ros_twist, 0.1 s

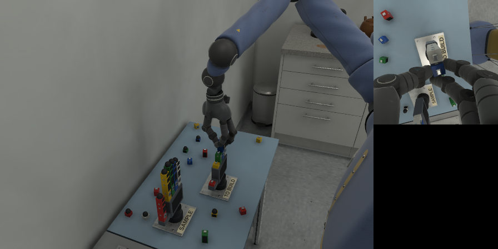R 598 -100 225, -9 -2 -100, -99 15 9, 2, tips 0 -15 174, 15 20 178, -15 0 175. Base. Camera 176 768 941, 45 -70 -55, -85 -52 -4

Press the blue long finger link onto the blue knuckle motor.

twist: {linear: {x: 0.000, y: 0.000, z: 0.000}, angular: {x: 0.00, y: 0.00, z: 0.00}}
gripper: {position: 0.000}
thumb: {thumb_x: 0.000, thumb_y: 0.016, thumb_z: -0.004}
index: {index_x: 0.000, index_y: 0.050, index_z: 0.048}
middle: {middle_x: 0.000, middle_y: -0.071, middle_z: -0.060}
cmd_vel: {linear: {x: 0.000, y: 0.000}, angular: {z: 0.00}}
